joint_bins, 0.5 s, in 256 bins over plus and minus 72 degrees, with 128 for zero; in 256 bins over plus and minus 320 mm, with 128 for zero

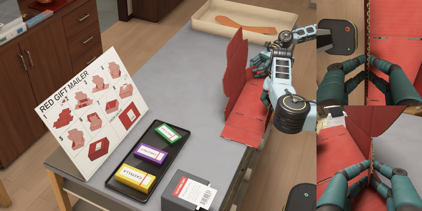R joints 67 67 -85 97 -38 35 -162, 539 -168 874, 35 82 -46, 90 -43 -6, 0, tips 19 -3 129, 19 8 131, -19 4 130, -19 -8 130. L joints 89 29 -88 106 -89 92 80, 413 53 892, -3 0 -100, 100 5 -3, 0, tips 19 1 129, 19 -11 129, -19 -12 129, -19 0 128. Torso joints 620. Base. Camera 311 1176 1764, 37 -67 -64, -88 -47 -1

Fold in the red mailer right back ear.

135 126 120 130 111 124 140 1 128 128 128 128 128 128 128 128 129 128 128 127 128 127 128 126 129 128 127 0 128 128 128 128 128 128 128 128 128 128 128 128 128 128 128 128
